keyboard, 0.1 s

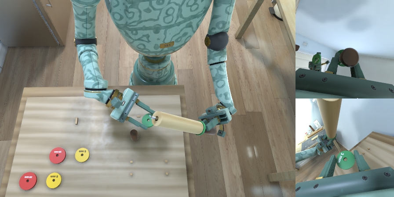R 4 728 241, 84 38 -39, -47 13 -87, 50. L 205 754 218, -64 -52 -57, 66 -74 -7, 29. Base. Camera 914, 0 91 40, 100 0 0

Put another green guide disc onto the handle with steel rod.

R> a16 r20 s2 k1 q3 l6 x10 L> x29
